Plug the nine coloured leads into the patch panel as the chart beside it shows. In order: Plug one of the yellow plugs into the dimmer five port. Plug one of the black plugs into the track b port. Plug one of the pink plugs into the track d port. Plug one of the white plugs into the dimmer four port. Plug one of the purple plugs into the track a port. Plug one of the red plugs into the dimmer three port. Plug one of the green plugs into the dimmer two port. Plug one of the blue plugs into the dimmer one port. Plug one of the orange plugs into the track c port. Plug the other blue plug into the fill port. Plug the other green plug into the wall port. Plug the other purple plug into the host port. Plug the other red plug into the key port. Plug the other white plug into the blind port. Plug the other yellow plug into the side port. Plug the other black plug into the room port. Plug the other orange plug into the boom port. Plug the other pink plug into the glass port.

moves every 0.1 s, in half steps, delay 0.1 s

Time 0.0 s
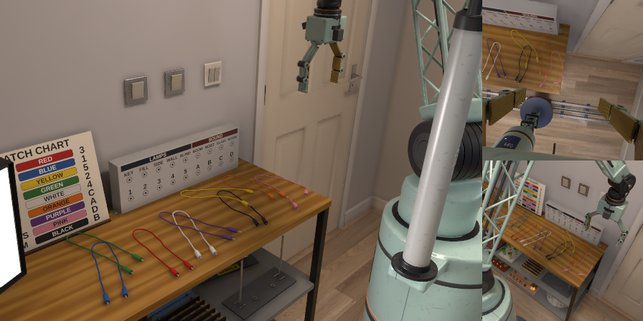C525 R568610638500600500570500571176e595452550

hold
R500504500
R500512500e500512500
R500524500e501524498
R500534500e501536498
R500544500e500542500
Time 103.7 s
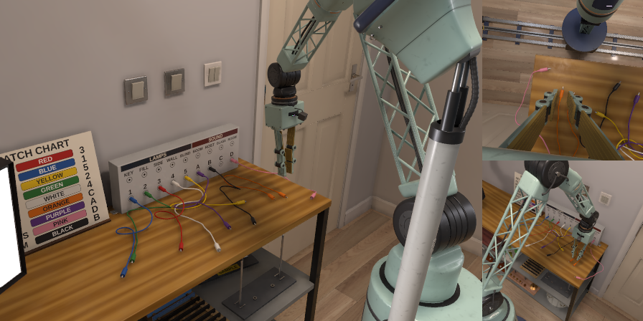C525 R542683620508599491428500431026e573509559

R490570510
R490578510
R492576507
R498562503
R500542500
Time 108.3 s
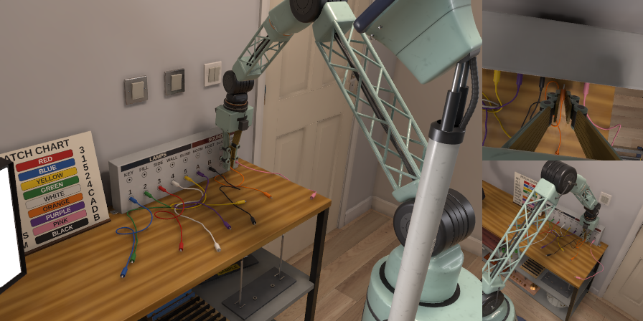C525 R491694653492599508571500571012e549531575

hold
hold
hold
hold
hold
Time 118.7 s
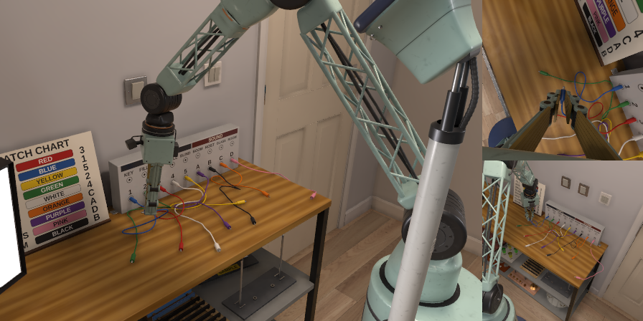C525 R436678549487599497489501599012e529514519

R517482596502582497500
R506486600502582497500
R488492609502580497500
R468498609504572498500
R450504595506546499500
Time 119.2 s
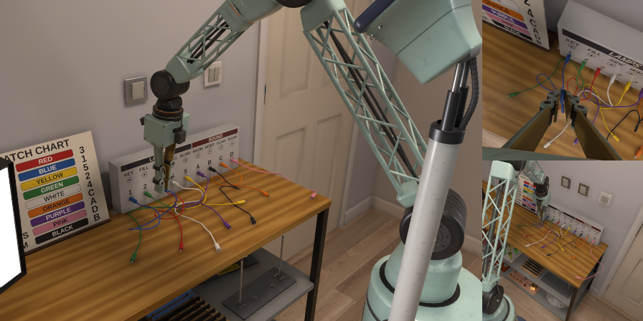C525 R437674579491599505564502577012e527518530

R446510574506520499500
R454510550
R466508532
R481504515
hold
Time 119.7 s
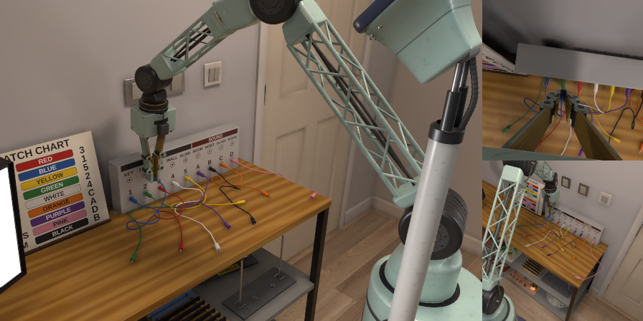C525 R427675591492599508571500571012e520527536

hold
hold
R501500498500500500500
hold
R500500500
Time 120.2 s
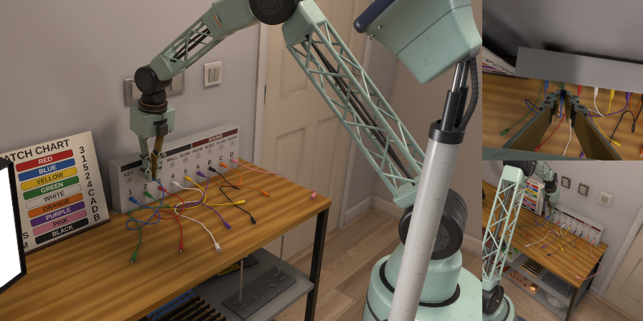C525 R427675591491599509571500571012e520526536

hold
hold
hold
R499500502
R494500505
R492502507
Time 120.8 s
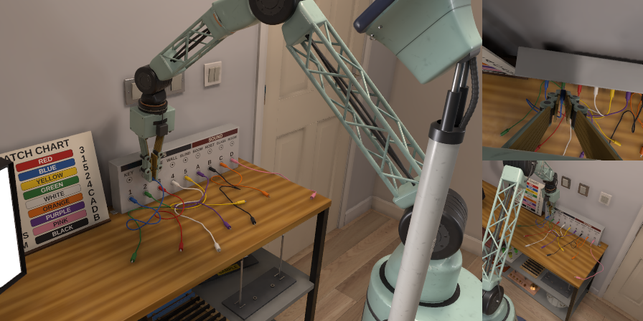C525 R426675591491599509570500571012e520527536

R491502508
R491500508
R491498508
R491500508
R491500508
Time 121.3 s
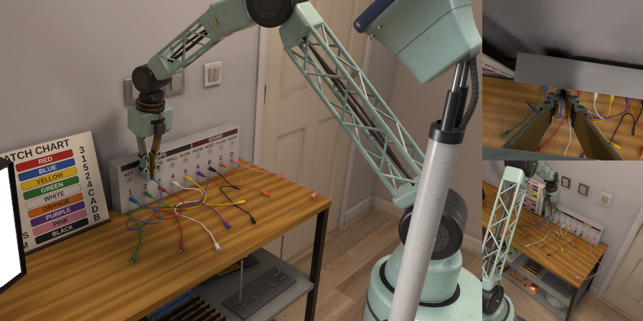C525 R424676593492599508570500571012e518529538

R490500510
R489500512
R486500512
R486500512
R487500510
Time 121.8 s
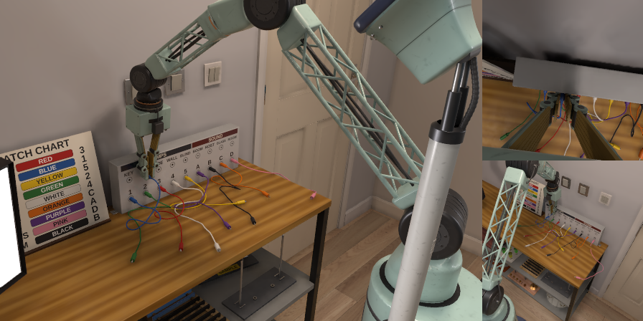C525 R423676595493599508571500571012e517531539

hold
hold
R495500504
R500500500
R501500498
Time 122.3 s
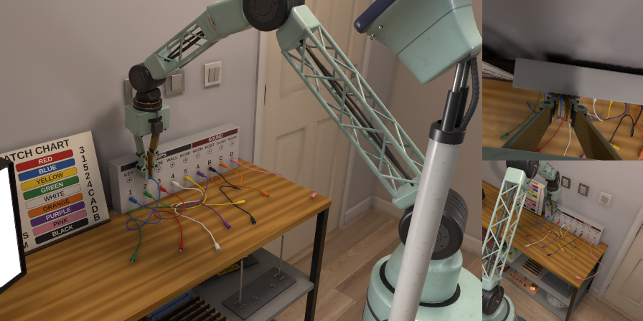C525 R423676595492599508571500571012e517530538

hold
hold
R500498500500500500513
hold
hold
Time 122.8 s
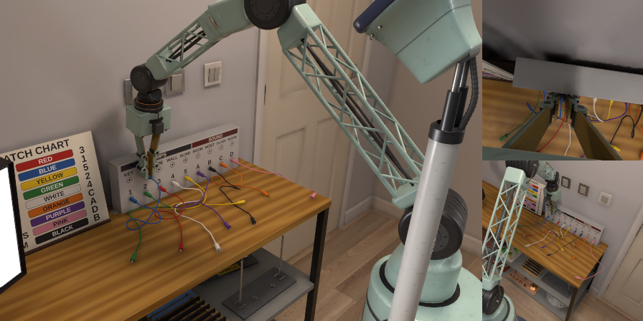C525 R423676595492599509570500571012e518530538

hold
hold
R500502500
R502490497
R508468493
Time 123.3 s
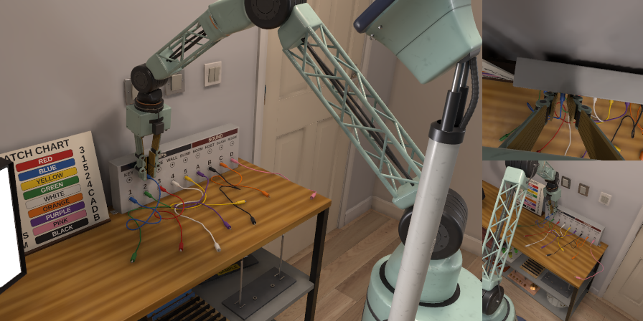C525 R423674594491599509570500571025e518529538

R524450475500498500500
R550448450500494500500
R559464429500476500500
R546486420498448499500
R529506416498428496500
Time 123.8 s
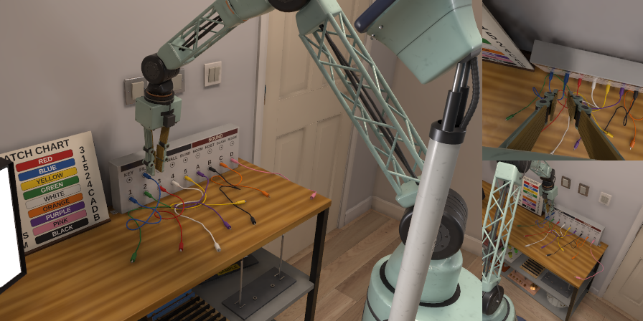C525 R434665581488599508556500583025e530516528

R512514418498420496500
R499514422497418498500
R490518424497418498500
R487520425497418498500
R484520425498416499500
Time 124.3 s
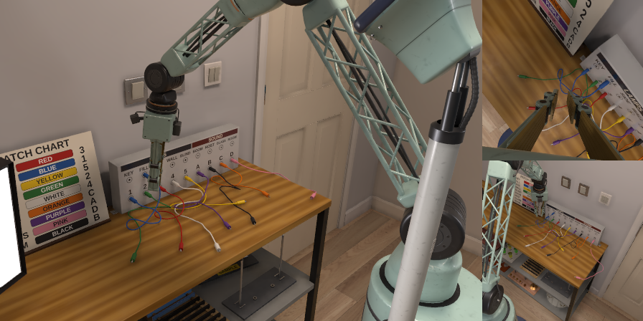C525 R434670559488599499478499598025e530514522

R484522422498416499500
R483520419496414499500
R481522420496412499500
R481522420497412500500
R480524417497410500500
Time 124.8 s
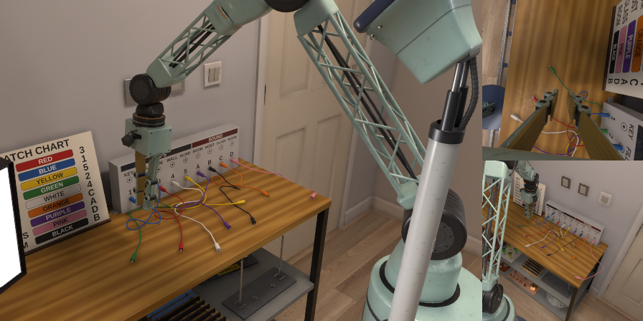C525 R429675540493599491419499559025e522518516

R483522419497416500500
R484520422497428500500
R487518432497446500500
R489514449497470500500
R493508467497488500500
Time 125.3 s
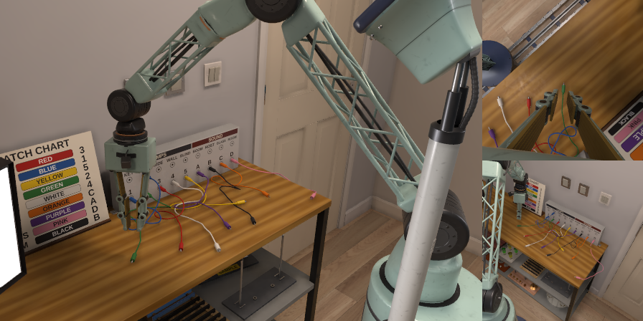C525 R425680521500599489400500505025e515522508

R497502485
R498502496
hold
hold
hold
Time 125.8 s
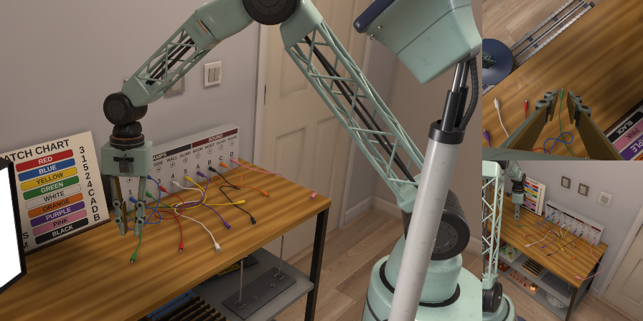C525 R425680519500599488400500504025e514522508

R499520504
R500544510
R499570514500498500500
R500578513
R498574509
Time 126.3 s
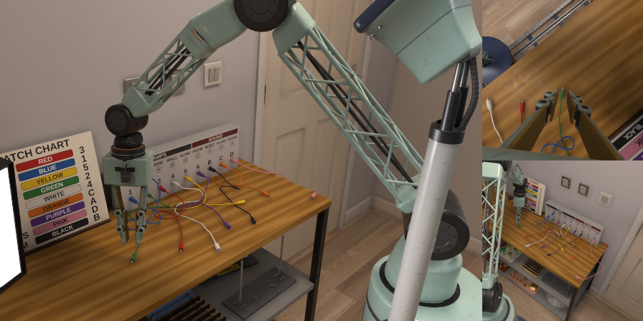C525 R425695522500599487400501503025e508528511

R499562504
R502544501
R502532501
R502516501
hold
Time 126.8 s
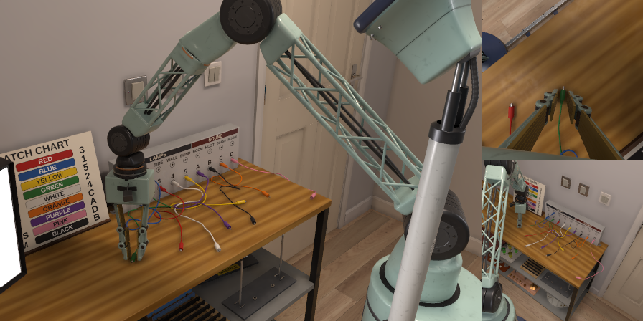C525 R425704522500599487400500503025e503534512

R500500500502500501490
R500500500500500500475
hold
hold
hold
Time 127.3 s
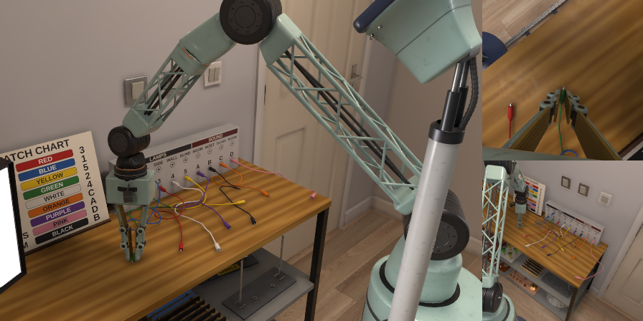C525 R425704522500599488400500503012e503534512

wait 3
R500476500
R502448504500506500500
R515420527500526500500
R530414553500550500500
R547428581498572499500
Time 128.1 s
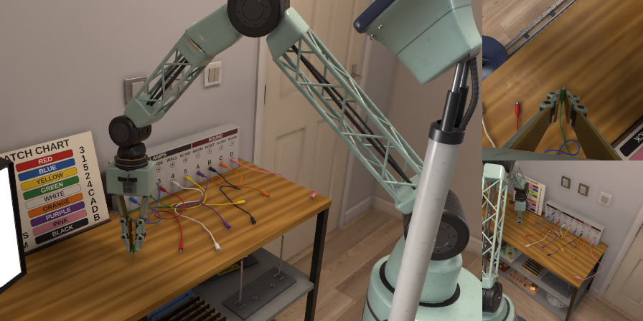C525 R427692526498599488401499516012e513525513

R555454600498588499500
R559474610500596497500
R562478610502596497500
R562478607502594497500
R560478603502590497500
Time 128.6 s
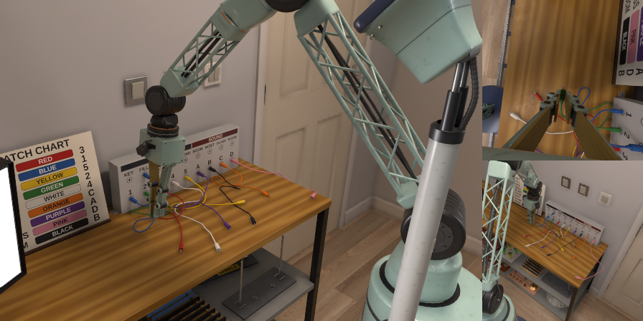C525 R442681552489599492445500583012e530515524

R556480601502588497500
R553482598504586495500
R550484599504584495500
R544484601502584497500
R532484607502584497500
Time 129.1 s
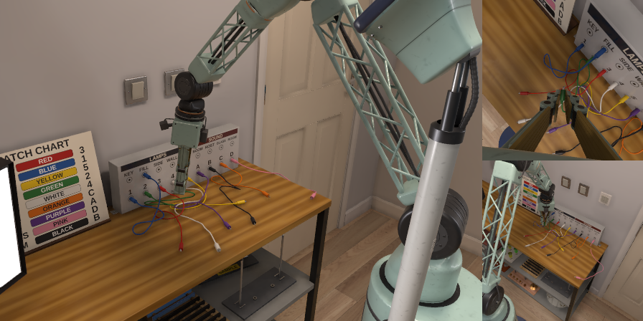C525 R456676579487599501521502598012e540511532

R507490616502580497500
R480498618505568496500
R457506603505542496500
R446510577506518499500
R453510552
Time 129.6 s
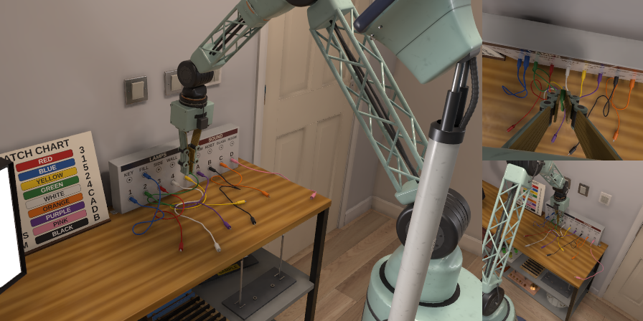C525 R452675608492600506571501571012e534520545

R467508530
R482504514
hold
hold
hold
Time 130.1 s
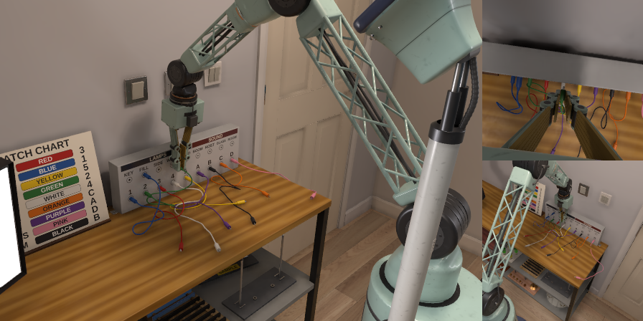C525 R448676612491599509571500571012e532523547

hold
hold
hold
R496500502
R494500505
R492500507
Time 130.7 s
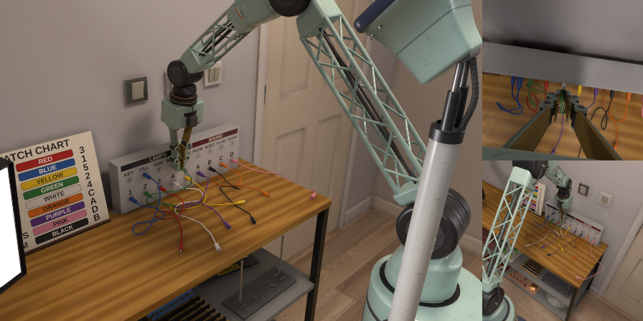C525 R447676613491599509570500571012e531523547

R491500508
R491500508
R491500508
R494500508
R491500508
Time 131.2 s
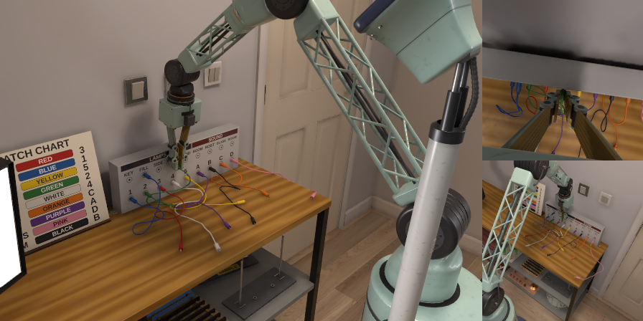C525 R445676614492599508570500571012e530525548

R488500509
R487500510
R486500512
R486500512
R486500512
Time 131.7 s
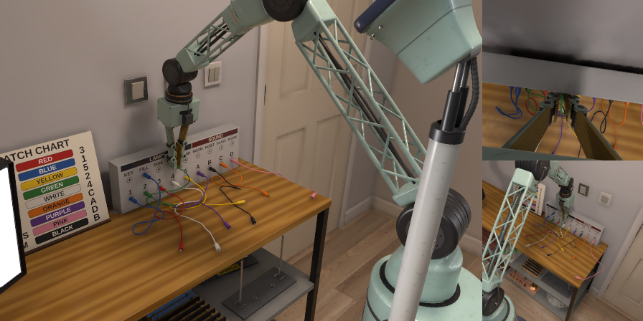C525 R444676616493599508571500571012e528527550

hold
hold
R495500504
R500500500
R501500498
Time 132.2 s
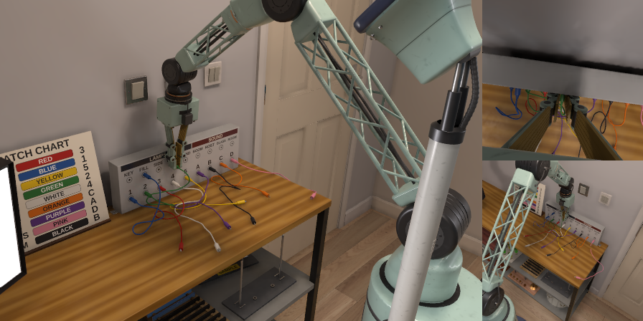C525 R444676616491599509570500571012e529526549

hold
hold
R500500500498500499513
hold
hold
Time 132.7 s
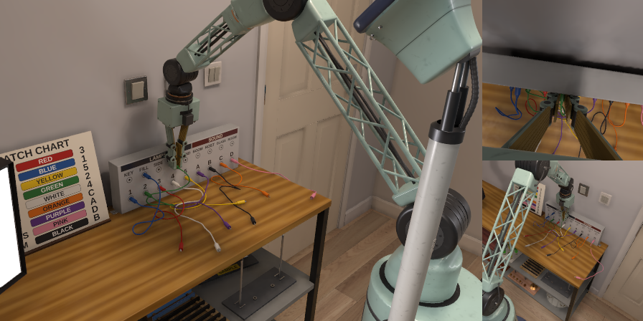C525 R444676616491599508570500571022e529526549

hold
R500500500
hold
R502488497
R506466492
R525450474500496500500
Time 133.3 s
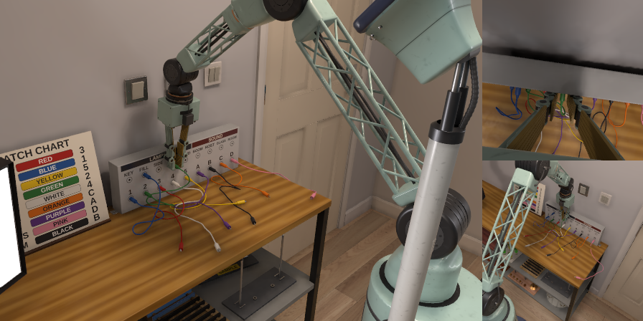C525 R444673615491599508570500571025e531525548

R553448447500486500500
R566464437500468500500
R554484446500446500500
R542502459500432497500
R535508464498428496500
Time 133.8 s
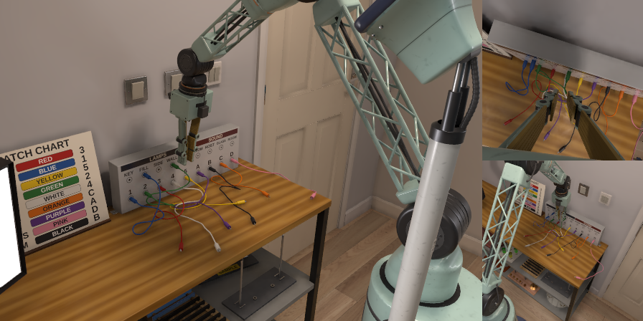C525 R456665603488599507547499588025e543512539

R532508464497430498500
R530510467497430498500
R533510467497428498500
R533512467498426499500
R534516465498424499500
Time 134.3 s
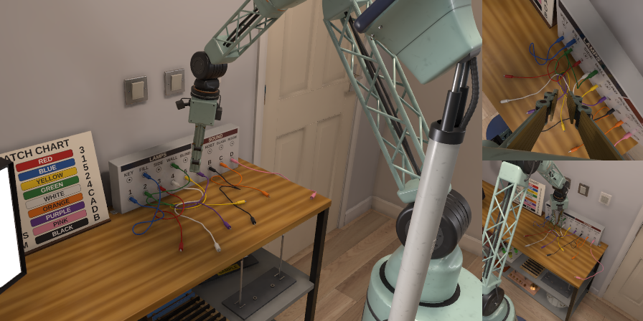C525 R465668594487599499483499599025e548509538

R535514464498424499500
R535516464498424499500
R535516464498420499500
R536516462500418497500
R535518461500416497500
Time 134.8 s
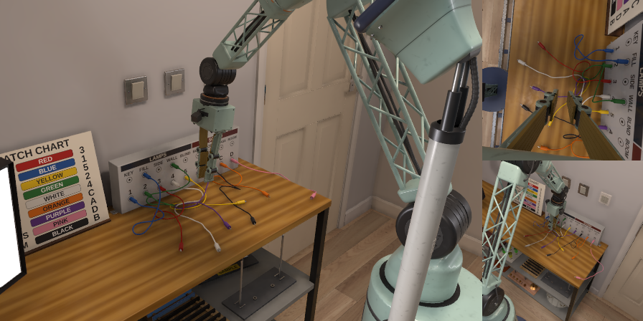C525 R475672584492599491418499557025e549508537

R537518458500414497500
R539518459498412499500
R542518459497408498500
R542518459500412497500
R539520459500424497500
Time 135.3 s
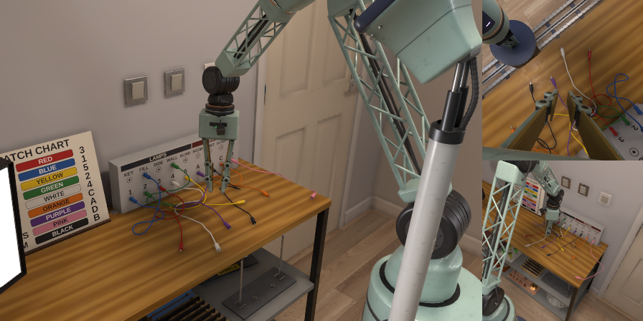C525 R485677574501599488401499487025e549507533

R537516461498444499500
R531516469498468499500
R521508479498486499500
R507504490
R501500498
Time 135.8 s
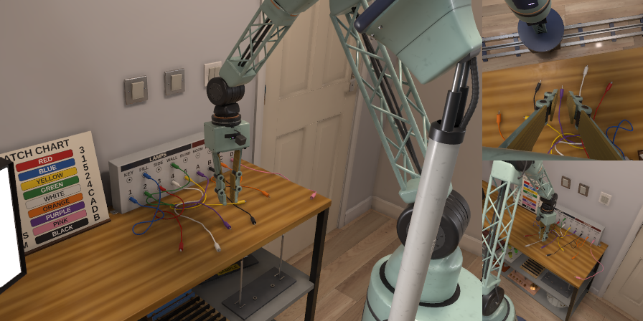C525 R492680566505599490412499452025e550506530

hold
R500500500
hold
hold
hold
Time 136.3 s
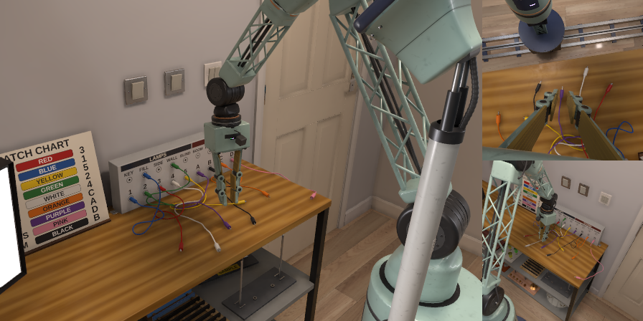C525 R492681565505599489412500453025e549506531

R496520505
R496544509
R493570512500498500500
R494578511
R494574508
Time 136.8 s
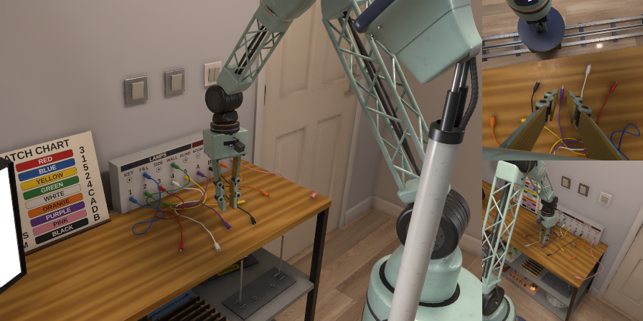C525 R491691567506599489412500452025e541513537

R496562505
R500544500
R500530500
R500514500
hold
